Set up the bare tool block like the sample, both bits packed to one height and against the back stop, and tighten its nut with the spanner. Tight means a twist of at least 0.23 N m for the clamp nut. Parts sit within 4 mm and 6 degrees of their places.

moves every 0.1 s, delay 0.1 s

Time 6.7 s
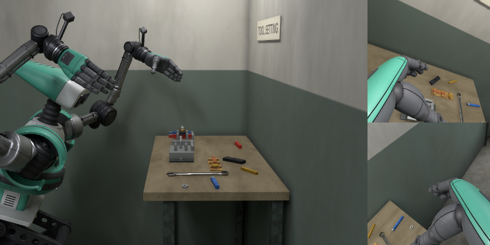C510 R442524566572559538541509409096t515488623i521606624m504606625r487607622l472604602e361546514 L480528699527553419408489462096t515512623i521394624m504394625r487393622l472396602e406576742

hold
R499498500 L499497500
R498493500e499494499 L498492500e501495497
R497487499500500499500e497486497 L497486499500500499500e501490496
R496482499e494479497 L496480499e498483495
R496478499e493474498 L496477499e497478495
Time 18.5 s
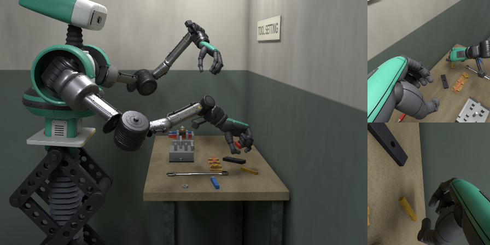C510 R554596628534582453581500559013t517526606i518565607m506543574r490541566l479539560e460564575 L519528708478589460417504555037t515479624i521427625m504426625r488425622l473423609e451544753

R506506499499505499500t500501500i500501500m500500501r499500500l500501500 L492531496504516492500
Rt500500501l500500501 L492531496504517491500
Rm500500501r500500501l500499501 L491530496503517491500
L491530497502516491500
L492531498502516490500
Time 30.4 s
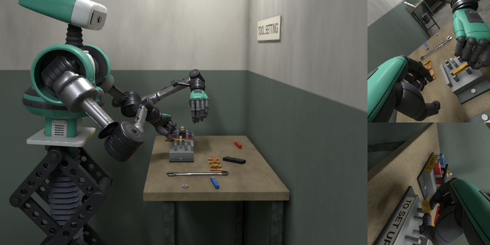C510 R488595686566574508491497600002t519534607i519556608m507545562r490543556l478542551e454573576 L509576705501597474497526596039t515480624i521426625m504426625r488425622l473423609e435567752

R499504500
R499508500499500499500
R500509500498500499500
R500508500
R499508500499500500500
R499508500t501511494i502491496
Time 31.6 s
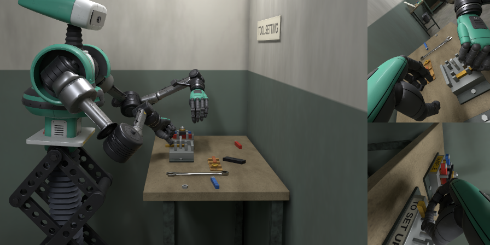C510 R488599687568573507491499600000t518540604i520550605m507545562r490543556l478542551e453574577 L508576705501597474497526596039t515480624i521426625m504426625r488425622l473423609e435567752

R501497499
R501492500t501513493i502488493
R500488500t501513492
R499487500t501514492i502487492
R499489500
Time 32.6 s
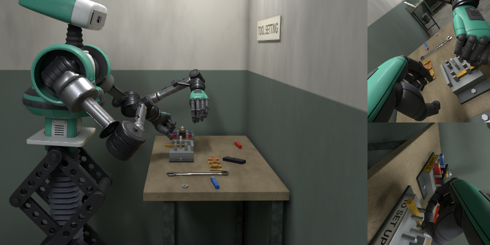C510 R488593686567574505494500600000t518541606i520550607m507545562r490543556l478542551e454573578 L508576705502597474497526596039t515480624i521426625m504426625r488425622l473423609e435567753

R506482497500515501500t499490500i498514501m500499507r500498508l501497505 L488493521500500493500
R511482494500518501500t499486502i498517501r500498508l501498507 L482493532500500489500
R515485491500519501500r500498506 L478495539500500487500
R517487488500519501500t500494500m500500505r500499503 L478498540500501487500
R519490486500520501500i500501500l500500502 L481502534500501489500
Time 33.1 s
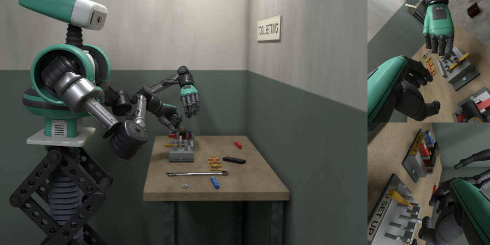C510 R494585682564576484525499597013t517527607i518567608m507544570r490540565l479539558e456573586 L500573722521594474502526597039t515480624i521426625m504426625r488425622l473423609e419567762

R520493486500520501500t500500499r500500501 L487505524500500491500
R520495486500519501500i500499500 L493506514501500495500
R521496486500519501500
R521498485500520501500t500501500i500499500
R521499485500520500500
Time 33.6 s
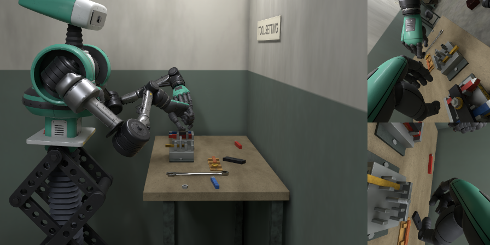C510 R505582673552577463558500581013t517528606i518566608m507544574r490540566l479539560e457573592 L496575729529592475505524597039t515480624i521426625m504426625r488425622l473423609e411568763

R521500485500519500500
R521502486501519501500
R521504486501519501500
R521505486501519500500e505495510
R521506485501519500500
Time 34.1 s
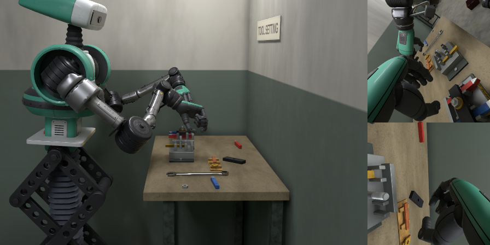C510 R516584665534579449583500556012t517528606i518566608m507544574r490540566l479539560e459571598 L496575729529593475505524597039t515480624i521426625m504426625r488425622l473423609e411568763

R520508485501519500500
R519511486501519500500
R517514488501519500500
R515516489501519500500
R513519491501519500500e504491513
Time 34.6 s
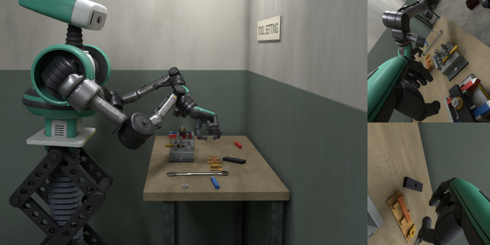C510 R525590658514580442597500523012t517528606i518566608m507544574r490540566l479539560e459570605 L496575729529593475505524597039t515480624i521426625m504426625r488425622l473423609e411568763

R509519494501517500500e508487510
R506516496501513500500e507488508
R502511498501508500500e504493505 L499500500
hold
hold
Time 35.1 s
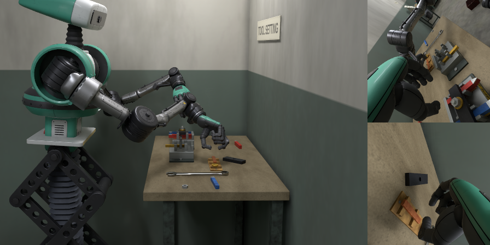C510 R527598656501581441600500502012t517528606i518566608m507544574r490540566l479539560e462565609 L496575729529593475505524597039t515480624i521426625m504426625r488425622l473423609e411568763

R500499500500500500500
hold
hold
R499505499
R498514496e502501492
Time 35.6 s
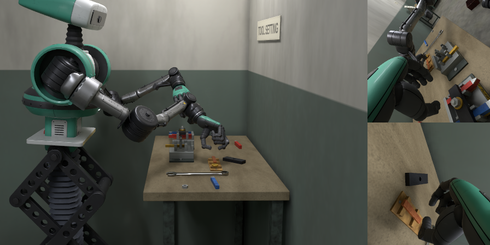C510 R527598656501581441600500502012t517528606i518566608m507544574r490540566l479539560e462565609 L496575729529593475505524597039t515480624i521426625m504426625r488425622l473423609e411568763

R498520494e502501491
R499520496
R499516499
R500513500
R500510500
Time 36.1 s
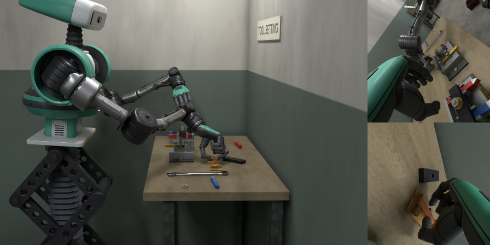C510 R527608654501581441600500502012t517528606i518566608m507544574r490540566l479539560e461567607 L496575729529593475505524597039t515480624i521426625m504426625r488425622l473423609e411568763

R499508500
R500505500
R500505500500499500500
hold
Rt501501500i500499500
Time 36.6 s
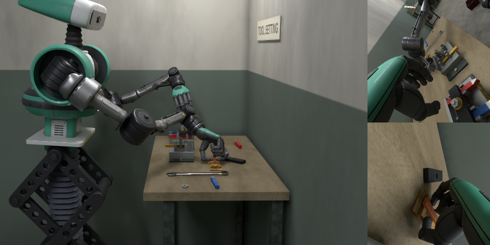C510 R527609654502581442600499502012t517528606i518566607m507544574r490540566l479539560e461567607 L496575729529593475505524597039t515480624i521426625m504426625r488425622l473423609e411568763

Rt501504499i501496499m500500498r500500497l500500498
R499502501t501505499i501495499m500500497l501500497
R499500503m500500497r500500497e503495502
R499497505m500500497r500500497l501501497e505492503
R499495506t500499501i499501501m500500497r500500497e505492503
R499495504t500495502i499505502m500500504r500500502l500500502e503495502
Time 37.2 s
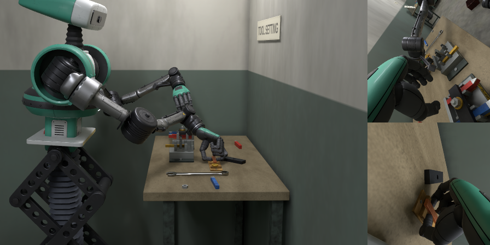C510 R527609656502581441600500503004t517533605i518561606m507544570r490540562l479540556e462565608 L496575729529593475505524597039t515480624i521426625m504426625r488425622l473423609e411568763

Rt500494502i499505502m500500502r500500502l500500502
Rt500494501i499504501m500500505r500500502
Ri500501501r500500502l500500502
Rt501498500
Ri500499500r500500502
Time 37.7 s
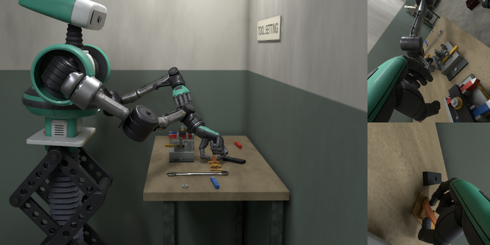C510 R526608657502581441600500503014t517526607i517566608m507544574r490540565l479540559e462564608 L496575729529593475505524597039t515480624i521426625m504426625r488425622l473423609e411568763

hold
R499500500t500501500
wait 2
Ri500499500
Rt501505500i501495500
hold
Rt500505500i500495500
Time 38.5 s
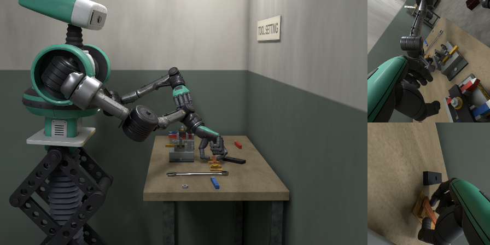C510 R526608656502581441600500503010t517529607i518563608m507544574r490540566l479540559e462564608 L496575729529593475505524597039t515480624i521426625m504426625r488425622l473423609e411568763

Ri500494500
hold
Rt501502500i501494500
Rt501503499i501496499
Rt501502498i501496497m499500499
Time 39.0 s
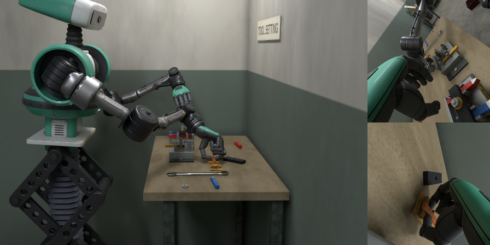C510 R526608656502581441600500503003t517532607i518557609m507544574r490540566l479540559e462564608 L496575729529593475505524597039t515480624i521426625m504426625r488425622l473423609e411568763

Rt501508495i502491494m500500497r500500498l500500498
Rt501510495i502490493r500500497
Rt501505498i501494496m500500497l501500497
Rt501506497i501492495m500500497r500500497
Rt501507496i502490494m500500497r500500497l501501498
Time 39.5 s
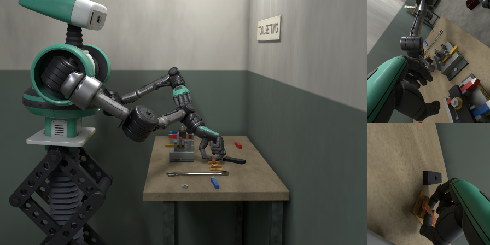C510 R526608656502581441600500503002t518534606i519557608m506544571r490540563l479540557e462564608 L496575729529593475505524597039t515480624i521426625m504426625r488425622l473423609e411568763

Rt501509495i502489493m500500497l500500498
Rt501510494i502487492m500500497r500500497l500500498
Rt501511494i501486491m500500497l500500498
Rt501510495i502487492m500500497r500501497l500501498
R500498500t501508495i502489492m500500497l500501498e503496499
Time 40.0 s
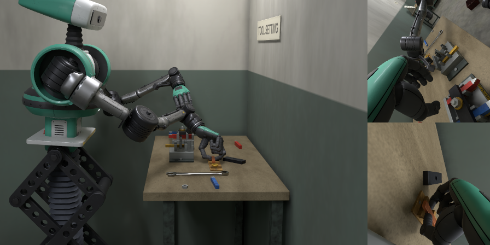C510 R526608656502581441600500503001t518534606i520557609m506544566r490540559l479540554e462564608 L496575729529593475505524597039t515480624i521426625m504426625r488425622l473423609e411568763

R499497501t501510494i500488491l500501498e505494498
R499496503t502511494i500487491m500501498r499501499e505493499
R499493501499497500500t502512494i499486491l500501499e504495495
R499487500499492500500i500486490r499501499e504496488
R497483500500488501500t501508495i502490493r500501499
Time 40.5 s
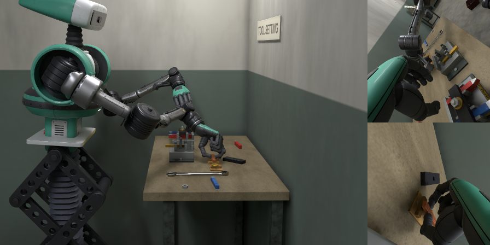C510 R526605657504581441600499506002t518534606i518556608m506545563r490541557l478542551e465562605 L496575729529593475505524597039t515480624i521426625m504426625r488425622l473423609e411568763

R495480500500485501500t500504497i502493496
R494478501500483500500t500505497r500502499
R492479503500482500500t500506496i502491494
R489480504500482500500t500508495i501490493
R487481504500483500500t500510494i501488492
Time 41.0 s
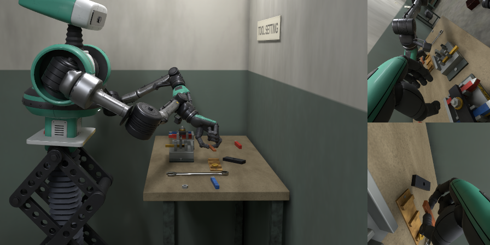C510 R523594658521581445594500535002t519534606i519557608m506545563r490543556l478542551e466560593 L496575729529593475505524597039t515480624i521426625m504426625r488425622l473423609e411568763

R485482504500483500500t500511494i503487492
R484484505500483501500t500513493i502486491
R482487506500483501500t501512493i499486490
R482489507500483500500
R481490507500483500500
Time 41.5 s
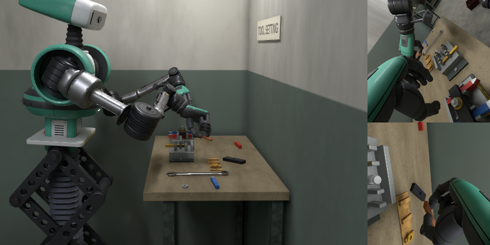C510 R515586661538581454578500563002t517534606i520557608m506545563r490544556l478542551e466559583 L496575729529593475505524597039t515480624i521426625m504426625r488425622l473423609e411568763

R480492507500483501500
R479494508500482501500
R479496508500482500500
R479498507500483500500t502508496i501489493
R479500508500483501500t502506497i501491494
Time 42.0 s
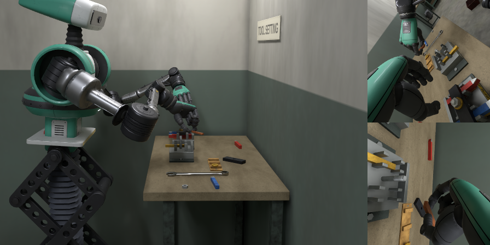C510 R505582665551580469553500585002t518534606i520557608m506545563r490544556l478542551e464558576 L496575729529593475505524597039t515480624i521426625m504426625r488425622l473423609e411568763

R479502508501483501500t501504497i500492495
R479504507501483500500i501493496
R480506506500483500500t500505497i501493495
R482509506500482501500t500504498i502493496
R484512506500482501500i501493496
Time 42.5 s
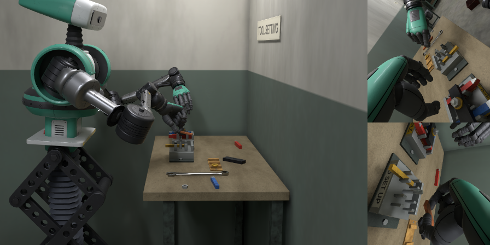C510 R494585670558580486523500597002t519534606i519557608m506545563r490544556l478542551e461558569 L496575729529593475505524597039t515480624i521426625m504426625r488425622l473423609e411568763

R486515505500483500500t500505497
R491516502500486500500t499504497
R495515501501490501500
R498510500501495500500t499505497
Rt499504498
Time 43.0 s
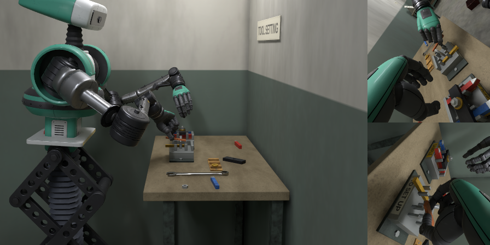C510 R489592672559581501498500600002t518534606i519557608m506545563r490544556l478542551e458559564 L496575729529593475505524597039t515480624i521426625m504426625r488425622l473423609e411568763

hold
R500500500
R500500500
R499501500500499499500
R498502501500498496500
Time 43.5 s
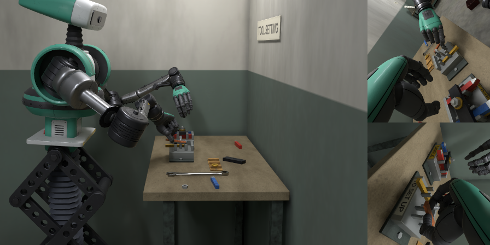C510 R489593672559580501498500600002t518534606i519557608m506545563r490544556l478542551e458559563 L496575729529593475505524597039t515480624i521426625m504426625r488425622l473423609e411568763

R498503502500498494500
R498502502500498494500
R498501501
hold
R500500500
